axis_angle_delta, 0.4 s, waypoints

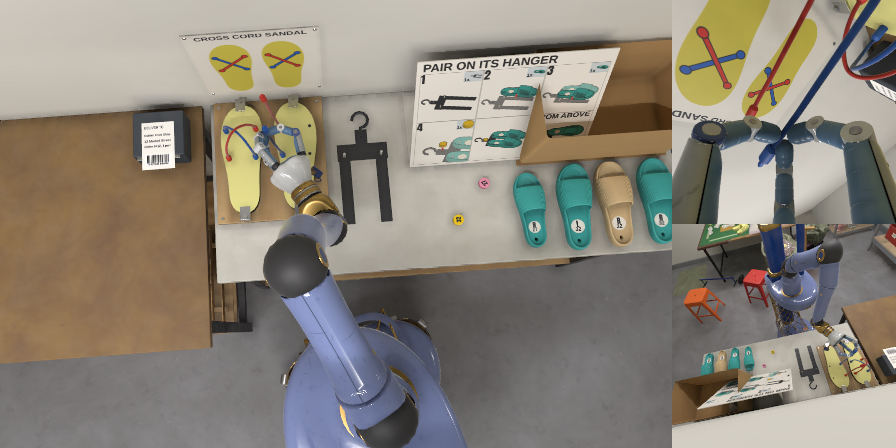R 670 16 968, 98 20 -5, -21 97 -9, 7, tips 0 -13 133, 10 6 132, -9 6 132. Base. Camera 230 20 2160, 16 -6 -98, -37 -93 -1

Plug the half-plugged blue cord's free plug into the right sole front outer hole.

gripper: 0.0; thumb: 0.0 0.3 -0.2; index: -0.4 -0.3 -0.3; middle: 0.3 -0.2 -0.2
base: 0.0 0.0 0.0
